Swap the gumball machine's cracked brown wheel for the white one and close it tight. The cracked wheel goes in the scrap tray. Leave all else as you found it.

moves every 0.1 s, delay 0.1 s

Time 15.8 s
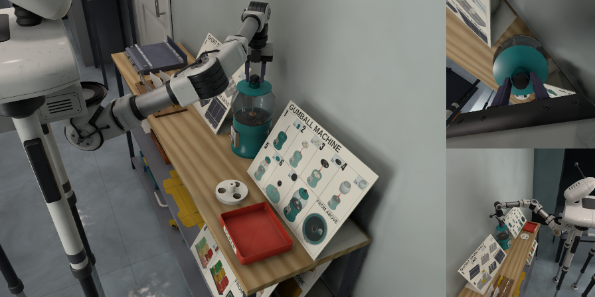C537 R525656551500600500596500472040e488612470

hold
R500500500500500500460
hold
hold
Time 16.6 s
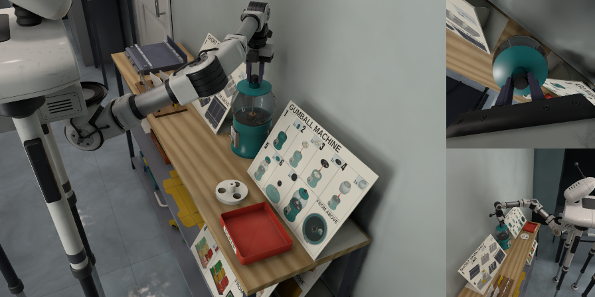C537 R525656550501600500595499470030e488612469

R500500500500477501500
R499500500500457501500
R499500500500445501500
R499500500500443501500
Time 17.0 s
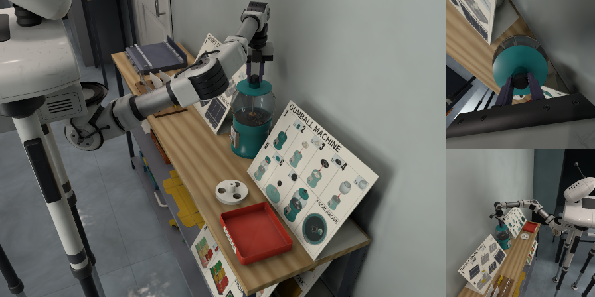C537 R525656550501600500598499520030e489614469

R499500500499443501500
R499500501499443501500
R499500501499442501500
R499500501499442501500
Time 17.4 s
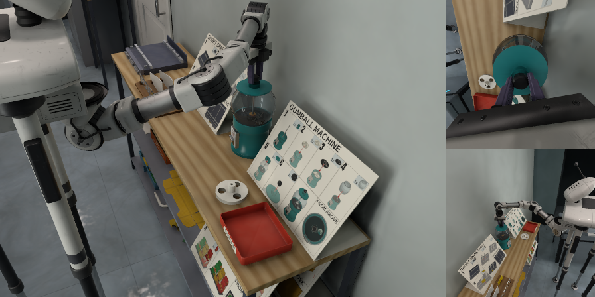C537 R525656550501600501544498590030e491618469

R499500500498442501500
R499500500498442501500
R499500500498442501500
R498500500498443501500
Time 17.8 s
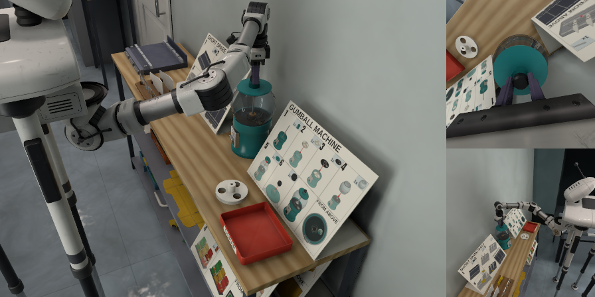C537 R525655550501600502465499594030e492622469

R498500500498443501500
R499500500498446500510
R499500500499465500500
R499500500499486500500
